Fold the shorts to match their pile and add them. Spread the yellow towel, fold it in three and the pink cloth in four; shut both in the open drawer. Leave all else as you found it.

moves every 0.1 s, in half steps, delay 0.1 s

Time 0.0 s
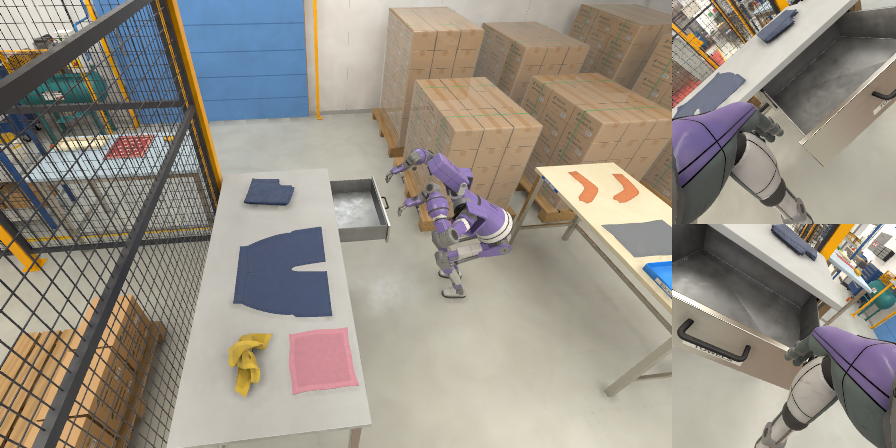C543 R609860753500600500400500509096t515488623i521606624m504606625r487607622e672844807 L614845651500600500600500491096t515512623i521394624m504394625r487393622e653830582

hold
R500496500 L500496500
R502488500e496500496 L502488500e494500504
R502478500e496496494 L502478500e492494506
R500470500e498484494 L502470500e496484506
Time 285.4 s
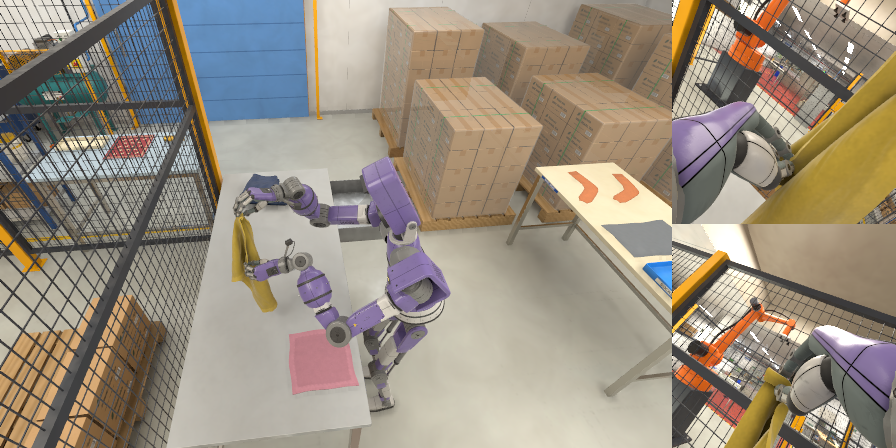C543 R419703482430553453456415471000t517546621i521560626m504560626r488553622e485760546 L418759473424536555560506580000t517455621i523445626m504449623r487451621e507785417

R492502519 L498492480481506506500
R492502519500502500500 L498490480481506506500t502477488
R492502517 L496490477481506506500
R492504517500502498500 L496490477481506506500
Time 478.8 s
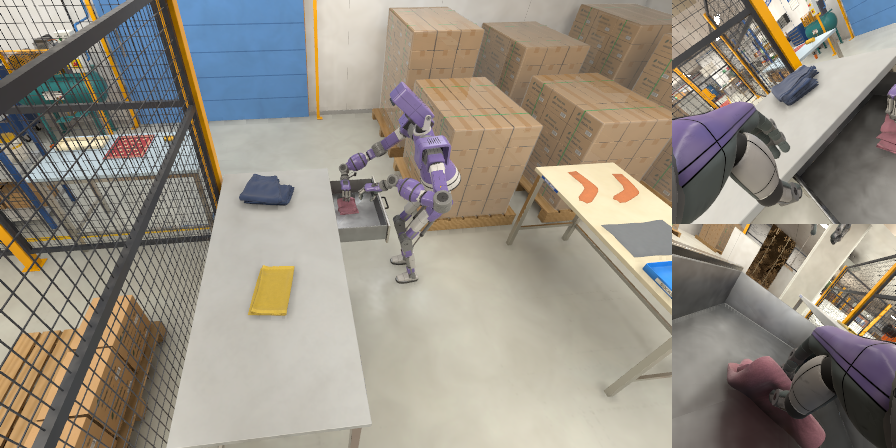C543 R525890739502594465505465407006t520538623i521560625m504557625r487553622e581818792 L549823659475597507594526476042t515482624i521424626m504424626r487424622e640782599

R495518530520502502500e496490520
R497516530520502502500
R497518526520502500500i499488496m500495498
R498518524520502500500
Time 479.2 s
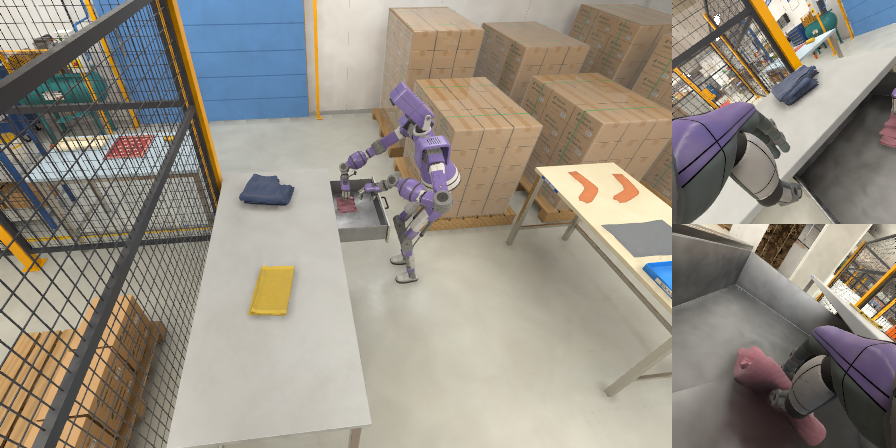C543 R524894746500598479504479402006t519537623i521559625m504557625r487553622e580817796 L549823659475597507594526476042t515482624i521424626m504424626r487424622e640782599

R496516522520502502500
R498516524520502502500i500488496r500499500
R498516522520504500500
R496514518518504500500t498518493m500495498
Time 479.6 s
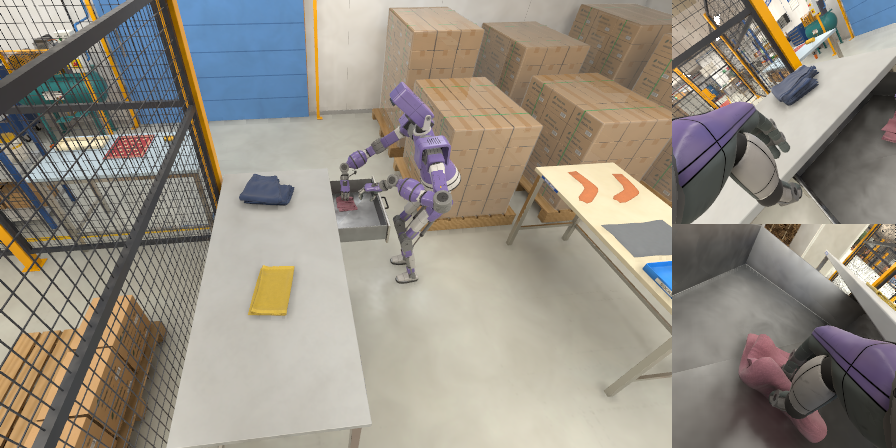C543 R523898752500600494502494400006t519536624i521558625m504556625r487553622e580816797 L549823659475597507594526476042t515482624i521424626m504424626r487424622e640782599

R496512516516502502500
R499510512512500501500
R501508508508500499500
hold
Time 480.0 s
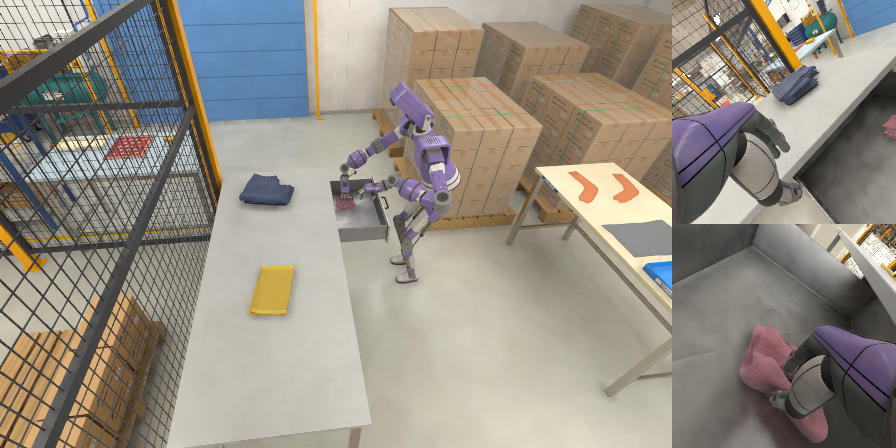C543 R523900755499600504501504400006t519536624i521558625m504556624r487552622e579815798 L549823659475597507594526476042t515482624i521424626m504424626r487424622e640782599

hold
hold
R500498504508502501500t498517494i499490497m501497499r500501500
R501492508514502499500t497509497i500495498m501500500r500504500
R501492512514500499500t496495500i500506500m500509501r500511500
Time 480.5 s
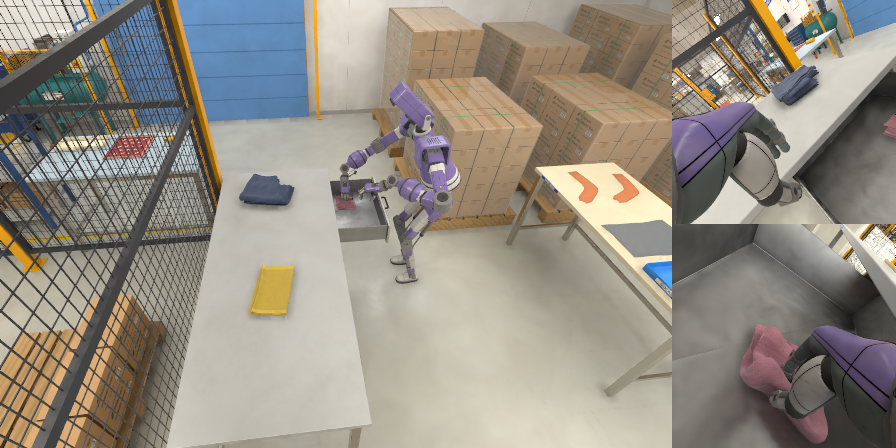C543 R523900755500600507500507400006t519536624i521558625m504556624r487552622e579814798 L549823659475597507594526476042t515482624i521424626m504424626r487424622e640782599

R500494516514500499500t496498500i500503500m500505501r500508500
R502494522514500499500t496492500i500508500m500510501r500508500
R501492528510500499500t498487500i500512500m500514500r500512500
R503484528506500501500t499483499i500516499m500517499r500513500
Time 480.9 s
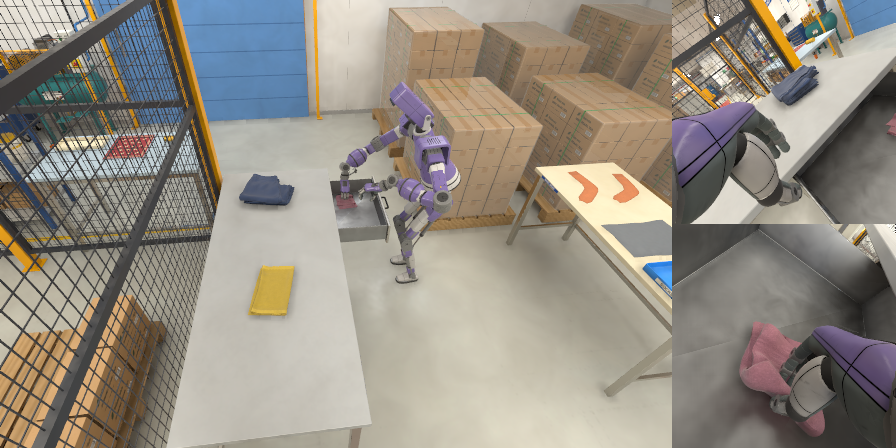C543 R523898759500598518500518402017t515531624i521563625m504563625r487562622e579812801 L549823659475597507594526476042t515482624i521424626m504424626r487424622e640782599

R506476523t500490500i500508500m500508500
R507470515500502500500t501498500i500502500m500501500
R507464507496504500500i500498501m500497501
R506460503494506499500i500498500m500498500
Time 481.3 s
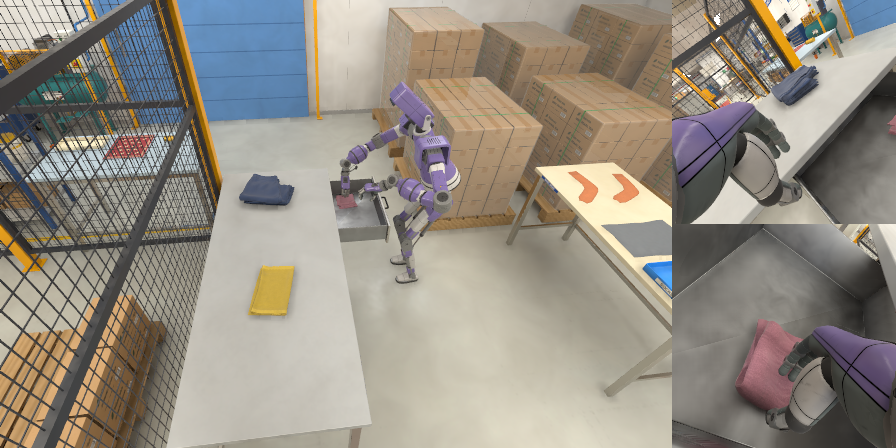C543 R524893765500598520499520402044t514517624i521576625m504576625r487575622e580810807 L549823659475597507594526476042t515482624i521424626m504424626r487424622e640782599

R506460501492508499500t500501500e509480531
R506460501492508499500
R506462503492510499500
R510464501492512499500
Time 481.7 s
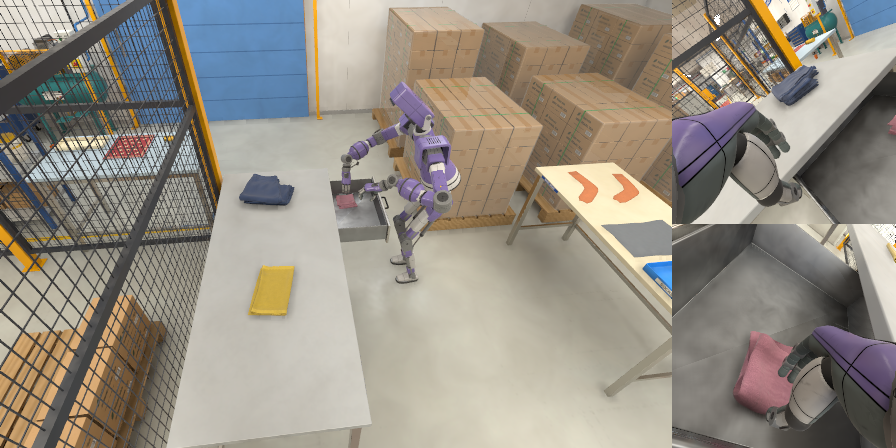C543 R525884765501599515494515401040t515519624i521574625m504574625r487575622e583806814 L549823659475597507594526476042t515482624i521424626m504424626r487424622e640782599

R510466499494512501500
R510470497494512501500
R508474497494514501500
R510476497494514501500
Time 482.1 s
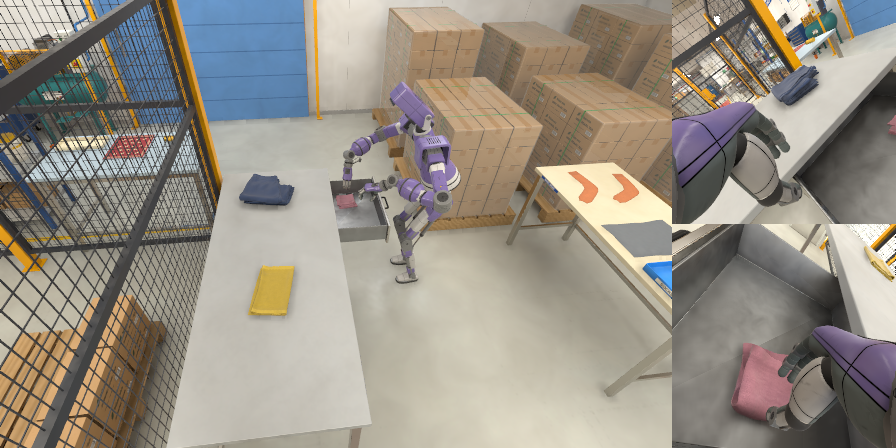C543 R527877764501599510485510402040t515519624i521574625m504574625r487575622e587804820 L549823659475597507594526476042t515482624i521424626m504424626r487424622e640782599

R510476497494514501500
R510476497494514501500
R508478497494514501500
R507478495494514499500
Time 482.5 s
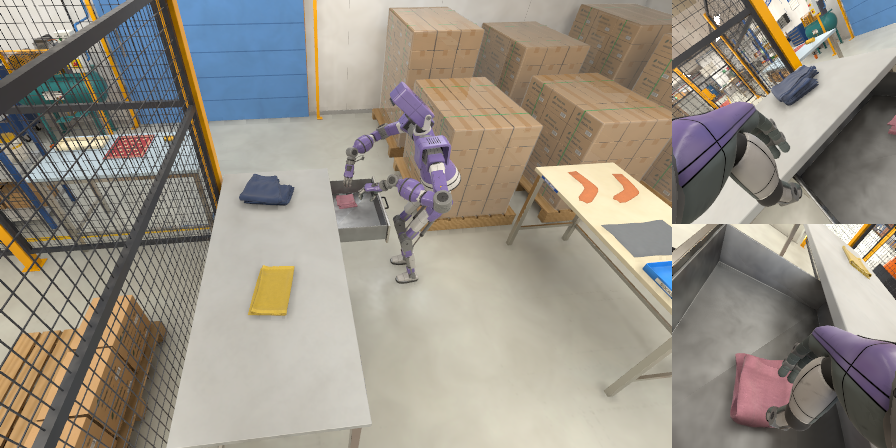C543 R530872764501600506474506404040t515519624i521574625m504574625r487575622e591801825 L549823659475597507594526476042t515482624i521424626m504424626r487424622e640782599

R507478495496514500500
R509480495496514502500
R506480497494514501500
R505478494494514501500
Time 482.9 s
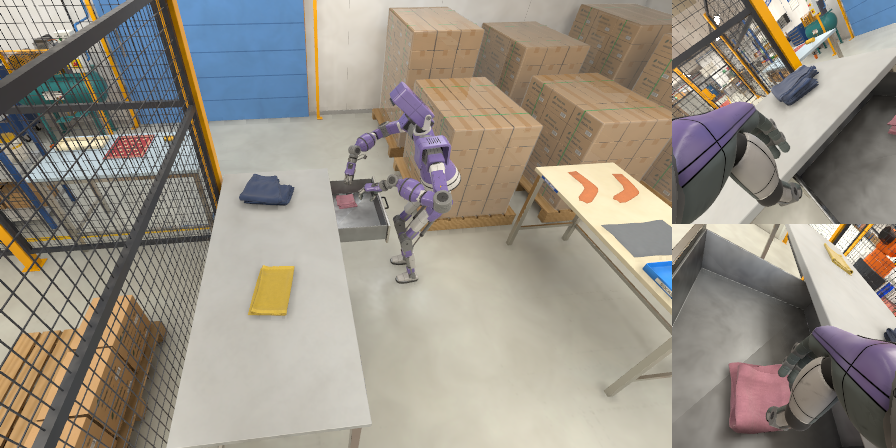C543 R531867762500600502464502407040t515519624i521574625m504574625r487575622e593799828 L549823659475597507594526476042t515482624i521424626m504424626r487424622e640782599

R505478494496514502500
R505480494496514502500
R503478494496514502500
R503478494496514502500
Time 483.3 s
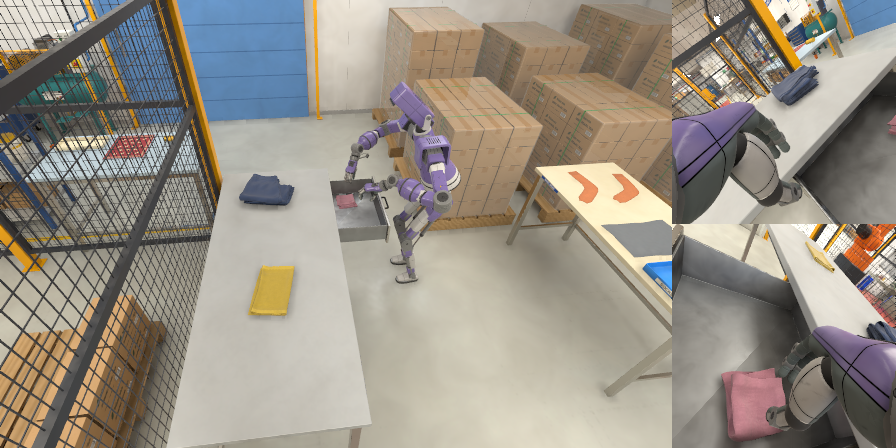C543 R532862761499600498454498411040t515519624i521574625m504574625r487575622e596797831 L549823659475597507594526476042t515482624i521424626m504424626r487424622e640782599

R501476492496514502500
R501478492496514502500
R501478492496514504500
R503478492498514504500
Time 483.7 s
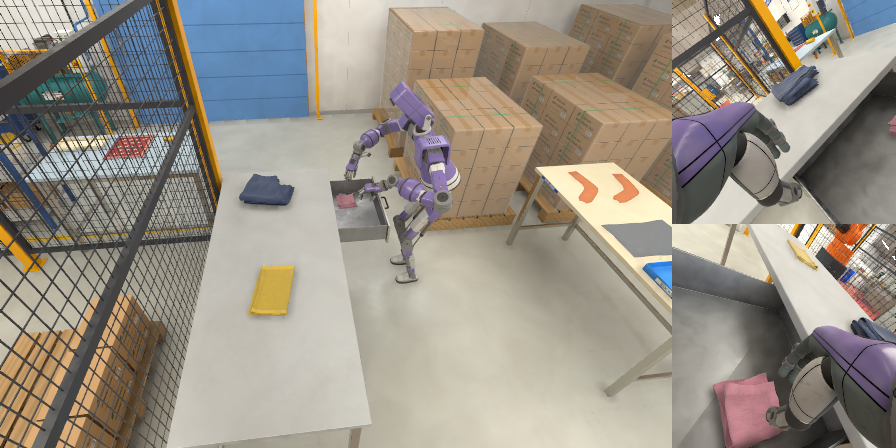C543 R532857759498600495445495417040t515519624i521574625m504574625r487575622e598796833 L549823659475597507594526476042t515482624i521424626m504424626r487424622e640782599

R503478492498514502500
R503480492496514502500
R501480490496514504500
R501480490498514504500e502496504
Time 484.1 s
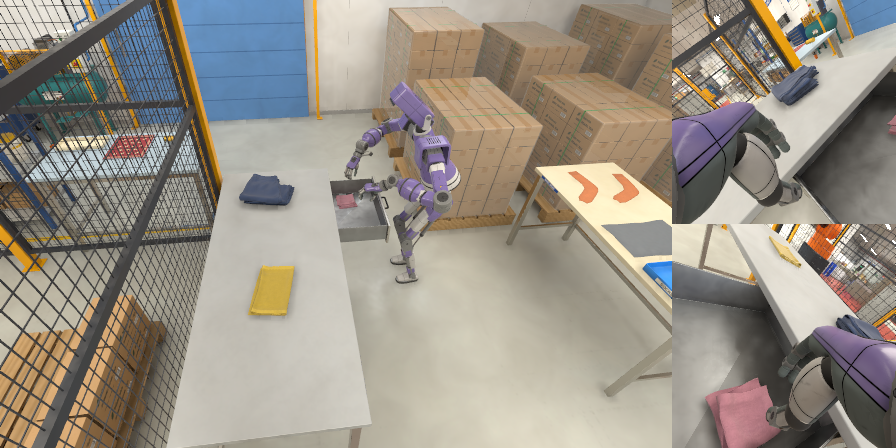C543 R533853757495600493436491424040t515519624i521574625m504574625r487575622e600795834 L549823659475597507594526476042t515482624i521424626m504424626r487424622e640782599

R503480490498514502500
R501478490498514502500
R501480490498514504500
R503480490498514504500
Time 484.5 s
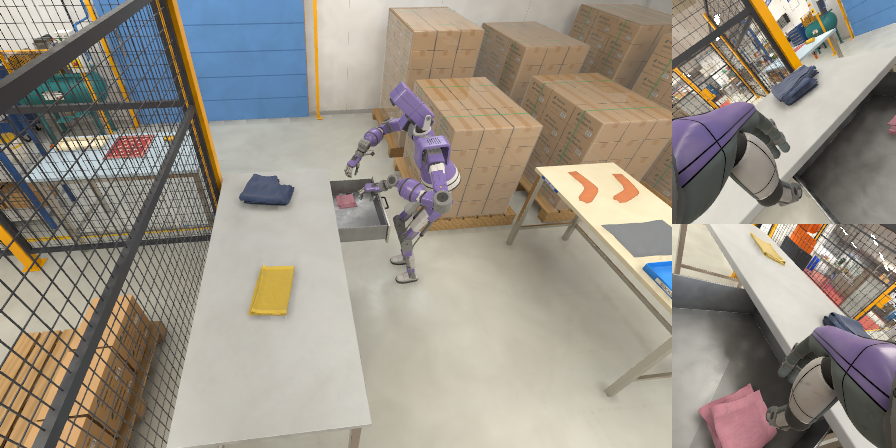C543 R533848755492599492429489431040t515519624i521574625m504574625r487575622e600795834 L549823659475597507594526476042t515482624i521424626m504424626r487424622e640782599

R503480488496514504500
R501480488498514504500
R501482488498514504500
R501480488498514504500
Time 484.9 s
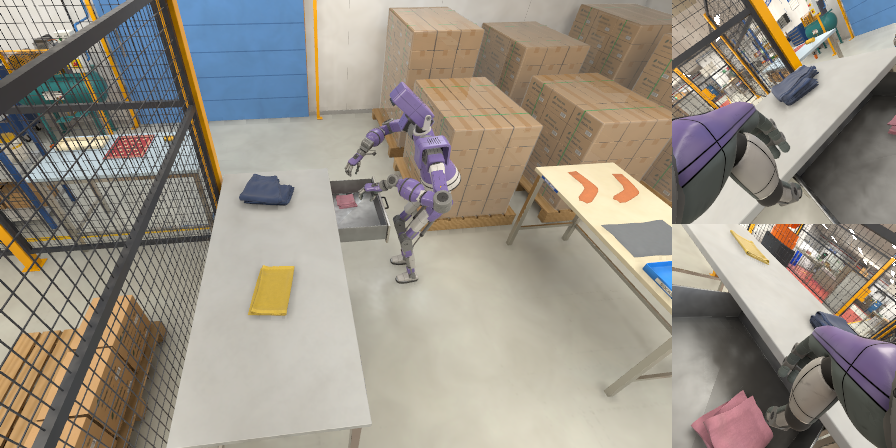C543 R533844753488599491422485439040t515519624i521574625m504574625r487575622e601797834 L549823659475597507594526476042t515482624i521424626m504424626r487424622e640782599

R503482490498514502500
R503482488498514502500
R501482488498514504500
R501480488498516504500
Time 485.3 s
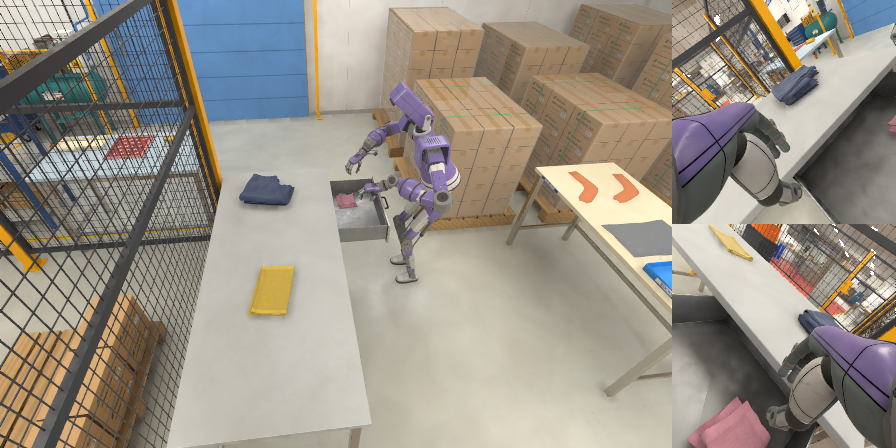C543 R534840750485598490416482449040t515519624i521574625m504574625r487575622e601801832 L549823659475597507594526476042t515482624i521424626m504424626r487424622e640782599

R501482488500514504500
R501490492500508502500
hold
R500500500
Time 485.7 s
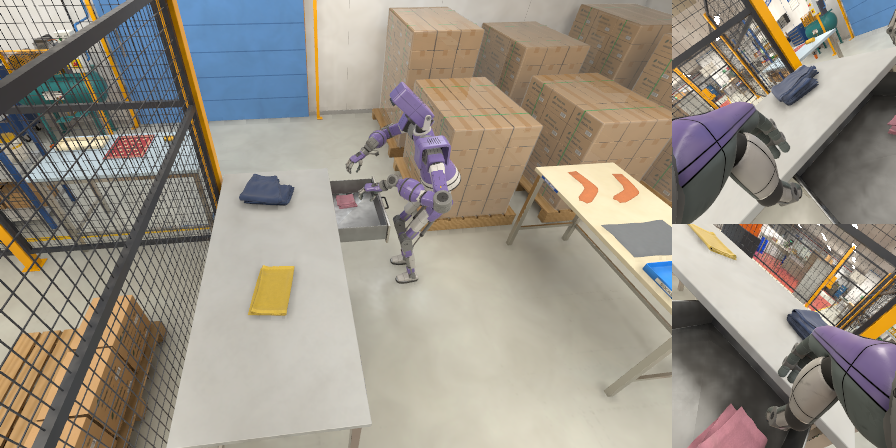C543 R534836748482598491412480457040t515519624i521574625m504574625r487575622e600804829 L549823659475597507594526476042t515482624i521424626m504424626r487424622e640782599

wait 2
B500501500
B500504500
B500506500
B500509500
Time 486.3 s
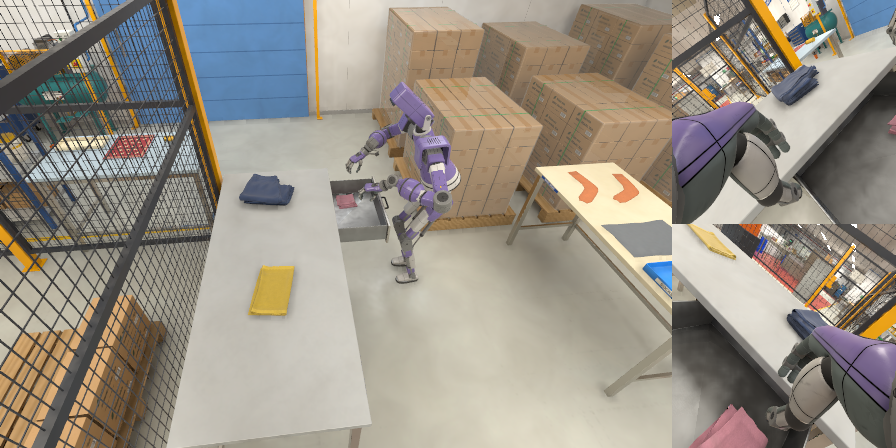C543 R534836748482598491412480457040t515519624i521574625m504574625r487575622e600804828 L549823659475597507594525476042t515482624i521424626m504424626r487424622e640782598

B500512500
B500514500
B500516500
B500518500
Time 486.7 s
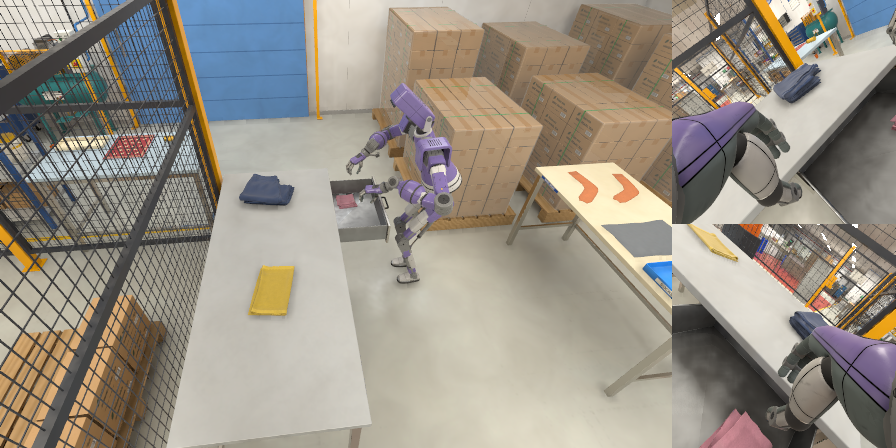C543 R534836743482598491412480457040t515519624i521574625m504574625r487575622e601804823 L549823654475597507594525476042t515482624i521424626m504424626r487424622e640782594

B501521500
B501523500
B500525500
B500527500
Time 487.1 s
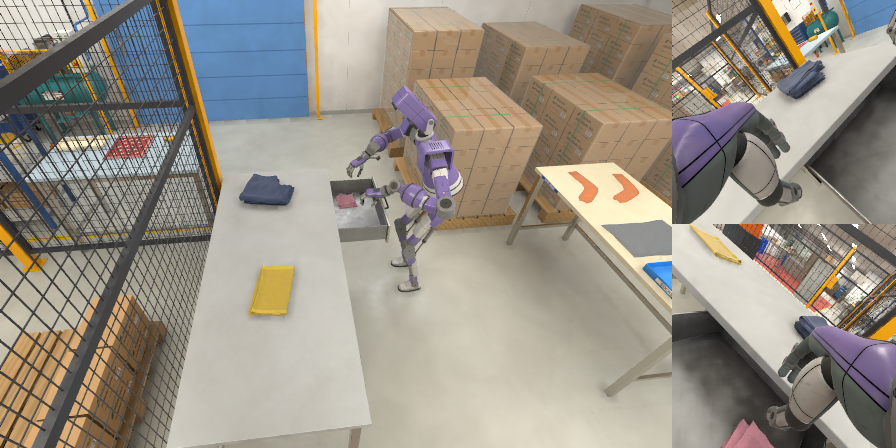C543 R535836734482598491412480457040t515519624i521574625m504574625r487575622e601804814 L550823645475597507594526476042t515482624i521424626m504424626r487424622e641782585

B500529500
B500531500
B500532500
B501534501
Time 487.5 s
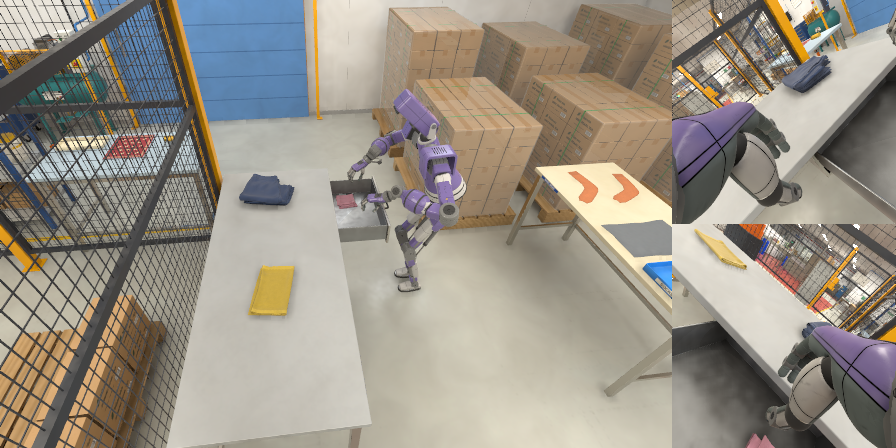C543 R536836721482598491412480457040t515519624i521574625m504574625r487575622e603804802 L551823632475597507594526476042t515482624i521424626m504424626r487424622e642782572

B501534501
B500536500
B500537500
B501539500
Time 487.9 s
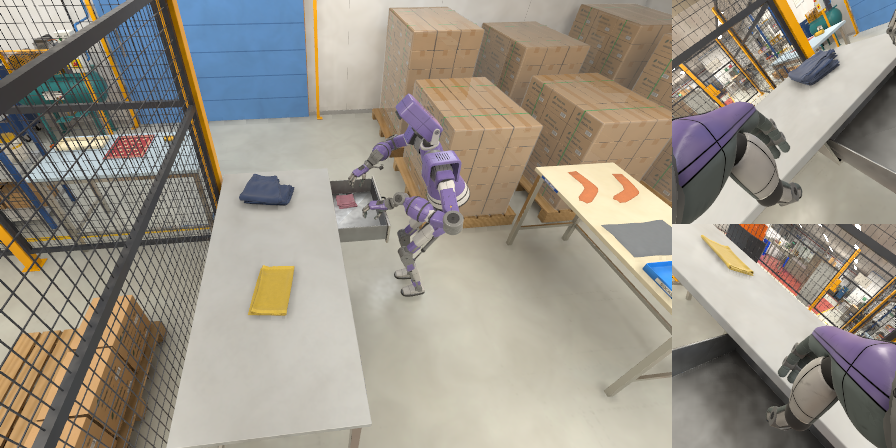C543 R537836706482598491412480457040t515519624i521574625m504574625r487575622e604804787 L552823617475597507594525476042t515482624i521424626m504424626r487424622e643782557

B501539500
B500539500
B500539500
B500540500
